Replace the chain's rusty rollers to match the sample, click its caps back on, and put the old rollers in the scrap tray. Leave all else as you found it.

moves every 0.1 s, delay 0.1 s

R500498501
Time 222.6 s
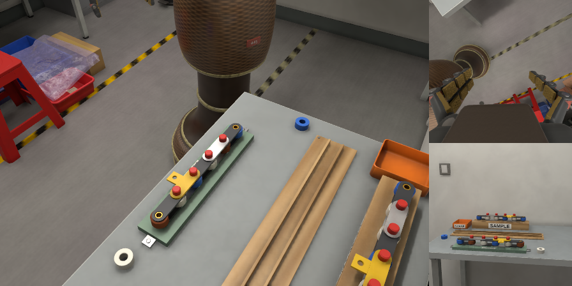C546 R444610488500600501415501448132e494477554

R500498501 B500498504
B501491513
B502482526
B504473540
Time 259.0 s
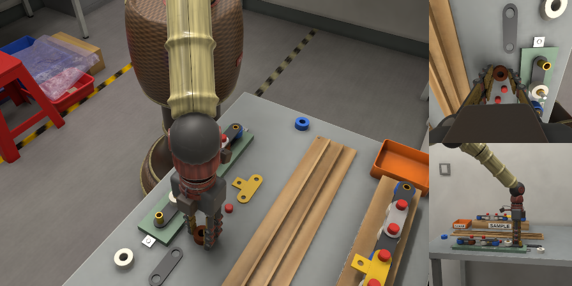C546 R495668354500600501416499555040e491535438

hold
hold
R500497501
R500495501
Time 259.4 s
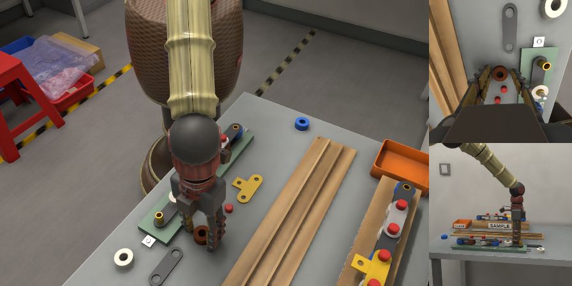C546 R495668354500600501416499555052e491535438

R500492501
R499488501
R500485503
R505482509
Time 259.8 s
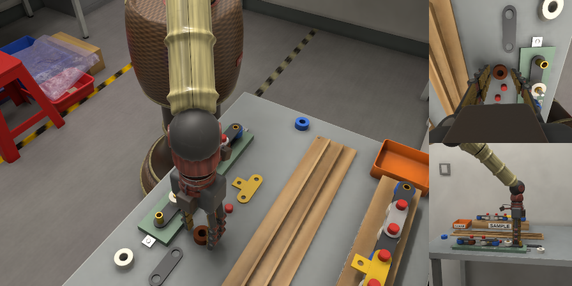C546 R495664354500600501416499555052e491533439

R512481517
R520482527
R527485536
R531489541
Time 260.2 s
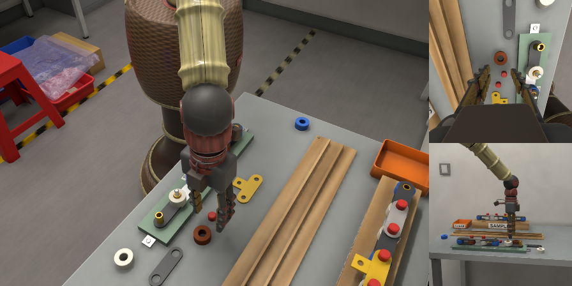C546 R504658364500600501416499555052e495522446

R532491542
R532493542
R532494542
R531495542
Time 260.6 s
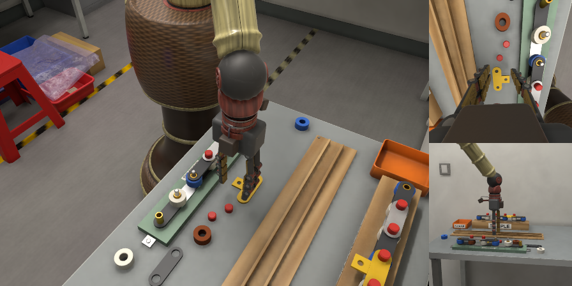C546 R518655381499600500416499555052e503512456

R531496543
R532497543
R532498543
R532498542
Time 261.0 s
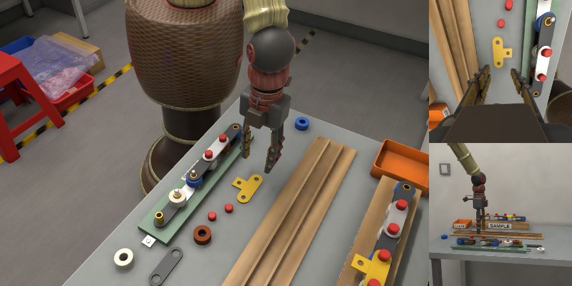C546 R532654399499600500416499555052e510506465

R532499542
R532500542
R531501543
R531502543
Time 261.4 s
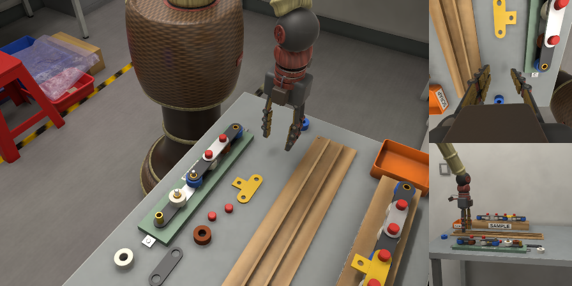C546 R546655417499600500416499555052e518502474

R532504542
R530506539
R527507536
R522508529
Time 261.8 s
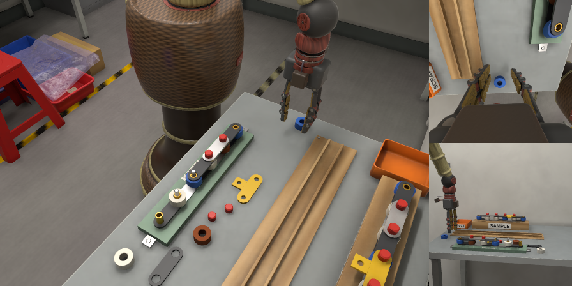C546 R559658433499600500416499555052e526501481

R516509522
R509508513
R504506507500500499500
R501503503
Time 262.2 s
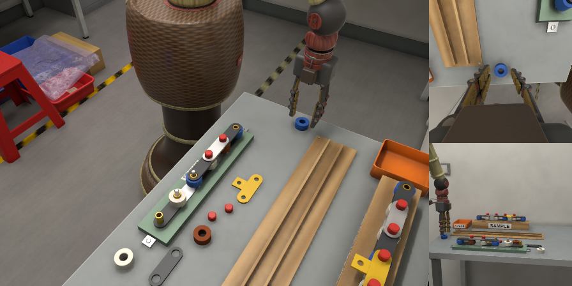C546 R564662439499600501416499555052e530503482

hold
hold
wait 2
R499504501
R498509501
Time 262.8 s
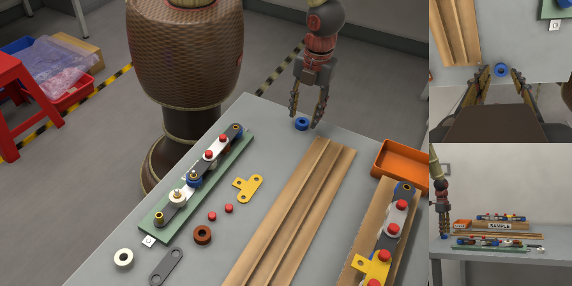C546 R564662439500600501416499555052e530504482

R498511501
R500509500
R500505501
hold
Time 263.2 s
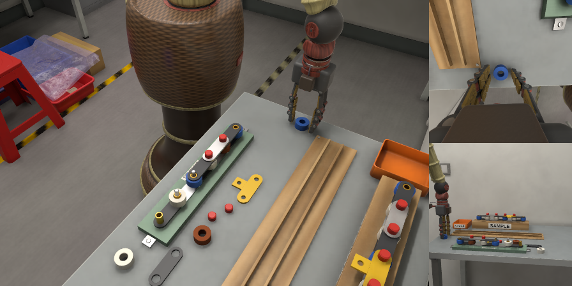C546 R563667439499600501416499555052e532507479

hold
R499498501500500500474
R499498501
hold
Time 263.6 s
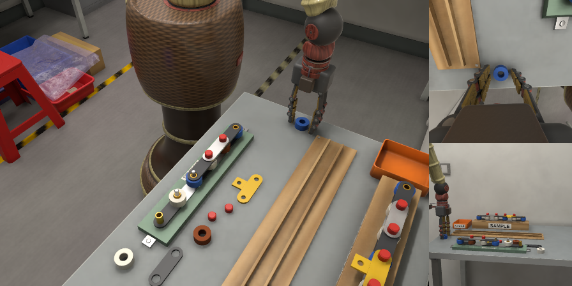C546 R563668439499600501416499555052e531507479

hold
hold
hold
hold
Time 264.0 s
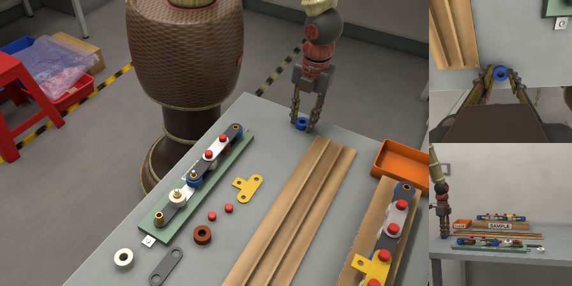C546 R563667439499600501416499555036e531507480

hold
hold
R500496501
R499492501
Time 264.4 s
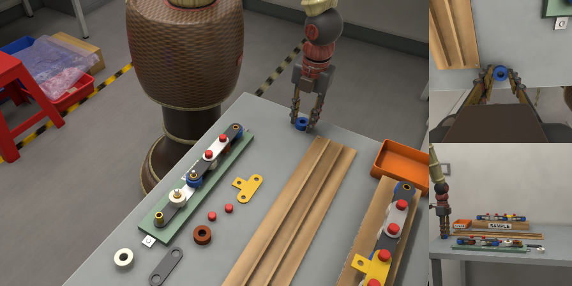C546 R563667439499600501416499555036e531507480

R496485498
R491479494
R482475485
R472474477
